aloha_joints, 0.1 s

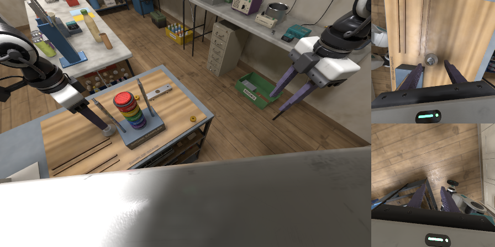R joints 118 74 -109 117 -80 94 -53, 378 -350 161, 0 0 -100, -100 -8 0, 50. L joints 114 62 -120 115 -83 79 6, 406 296 98, -1 1 -100, 69 73 0, 74. Torso joints 373. Base. Head -6 60. Camera 136 -7 484, 49 -5 -87, -10 -99 0
[1.998, 1.077, -2.089, 2.008, -1.446, 1.374, 0.107, 0.58, 2.053, 1.300, -1.903, 2.048, -1.397, 1.635, -0.920, 0.39, 0.373, 0.000, 0.000, 0.000, -0.101, 1.051]

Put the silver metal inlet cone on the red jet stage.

[1.980, 1.080, -2.094, 2.011, -1.464, 1.354, 0.113, 0.58, 2.053, 1.300, -1.903, 2.048, -1.397, 1.635, -0.921, 0.39, 0.373, 0.000, 0.000, 0.000, -0.101, 1.050]
